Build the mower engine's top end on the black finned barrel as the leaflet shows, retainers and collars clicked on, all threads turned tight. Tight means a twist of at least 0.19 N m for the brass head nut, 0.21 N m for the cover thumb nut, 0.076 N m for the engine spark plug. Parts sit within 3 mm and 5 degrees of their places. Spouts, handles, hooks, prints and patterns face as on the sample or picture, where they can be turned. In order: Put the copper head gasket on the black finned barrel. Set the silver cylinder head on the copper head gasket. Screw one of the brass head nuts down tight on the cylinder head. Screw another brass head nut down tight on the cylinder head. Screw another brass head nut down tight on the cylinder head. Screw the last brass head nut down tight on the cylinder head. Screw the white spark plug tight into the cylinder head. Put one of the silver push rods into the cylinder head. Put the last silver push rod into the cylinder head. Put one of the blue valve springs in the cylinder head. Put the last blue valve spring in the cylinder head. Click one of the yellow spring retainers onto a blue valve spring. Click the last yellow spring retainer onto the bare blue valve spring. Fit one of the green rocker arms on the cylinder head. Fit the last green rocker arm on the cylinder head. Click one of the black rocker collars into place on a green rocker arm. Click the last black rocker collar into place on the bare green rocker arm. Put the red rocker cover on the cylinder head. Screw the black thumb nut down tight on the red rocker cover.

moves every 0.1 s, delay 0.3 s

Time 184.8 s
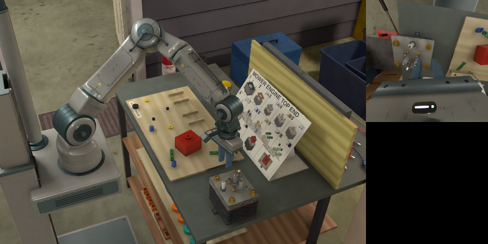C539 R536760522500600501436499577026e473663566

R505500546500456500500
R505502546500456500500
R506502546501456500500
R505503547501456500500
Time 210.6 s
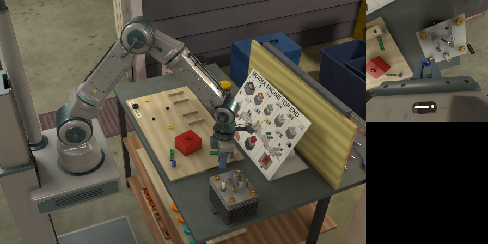C539 R536763517499600501515501401019e471651537

Re501501500
hold
hold
R499503500
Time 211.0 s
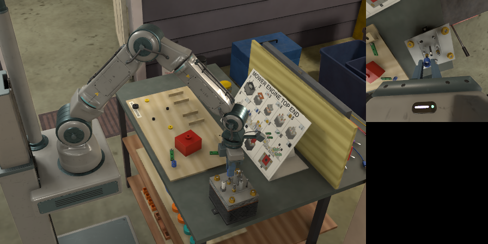C539 R540764513499600501514501401019e473653535

R499506500
R499508500
R500508500
R500512500
R500516500
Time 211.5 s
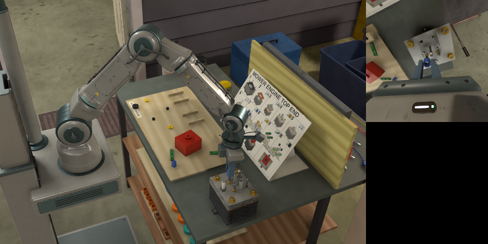C539 R540765513499600501514501401019e474653535

R500517500
R500515500
R500509500
R500504500
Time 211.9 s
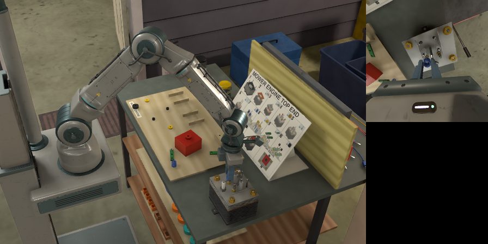C539 R540770513499600500514501401019e476655535

R500500500
hold
hold
R500500500500500500510
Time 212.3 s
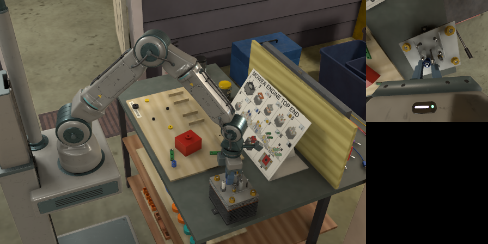C539 R540774513499600501514501401019e478657535

R500500500500500500508
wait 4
R500496500
R499491501
R495480505500498499500
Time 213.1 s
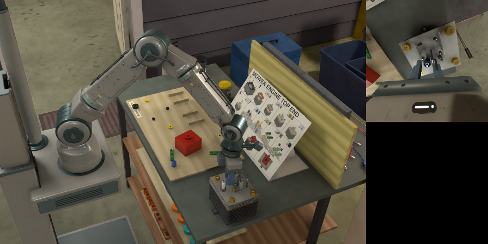C539 R540774513499600501514501401027e478657535

R488473511500495500500
R475477523500487500500
R463488534500479500509
R457499541500473500500
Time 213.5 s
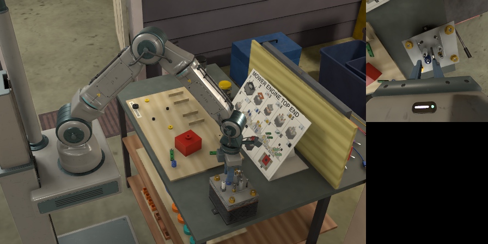C539 R539769514500600501516501401027e476655535

R456505540500471500500
R457512539500470501500
R458515539500470501500
R459518538500470501500
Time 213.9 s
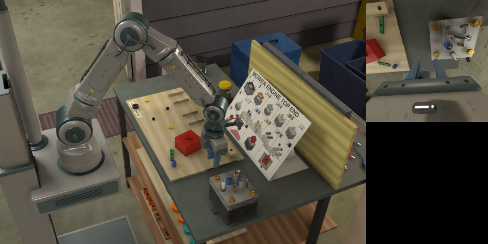C539 R524764527500600500544500410036e463645538

R460520538500471500500
R460524537500472500500
R462527536501475500500
R468530529501483501500
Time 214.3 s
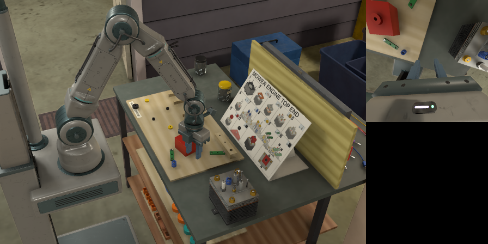C539 R507771542500600500577500436036e456641540

R476529522500491501500
R487522513
R494513506500499500500
R499506501
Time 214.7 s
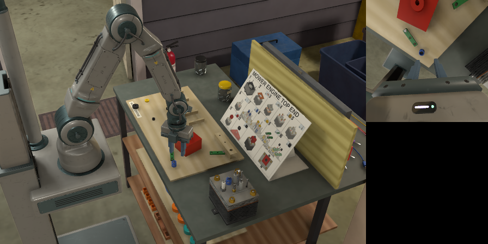C539 R493782555499600500592501461036e457643545

hold
R500500500
hold
hold
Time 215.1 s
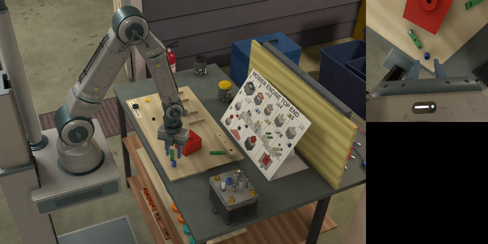C539 R490787557499600500593501463036e461646549

R500509500
R500517500
R500522500
R501520500
R500515500
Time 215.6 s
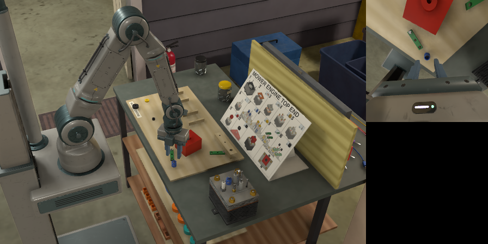C539 R490788557500600500593500463036e462647549

R500510500
R500505500
hold
hold
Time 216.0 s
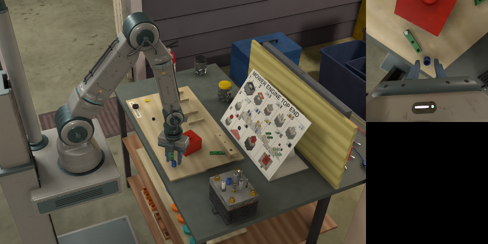C539 R490796557499600500593501463036e469652551

hold
R500500500500500500480
hold
hold
hold
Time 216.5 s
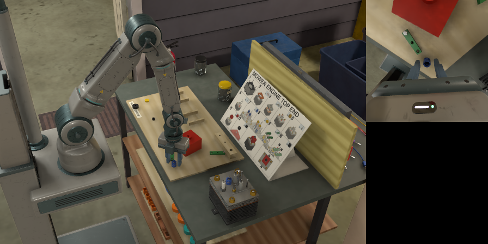C539 R490797557499600500593501463036e470653551

hold
R500500499500500500496
hold
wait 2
R500496500
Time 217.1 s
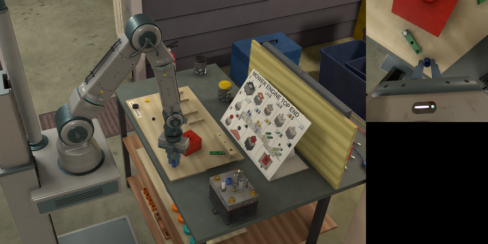C539 R490797557499600500593501463019e470653551

R500491500
R503480496500502500500
R508470491500504500500e476480492
R517461482500509500500
R525459475500513500500
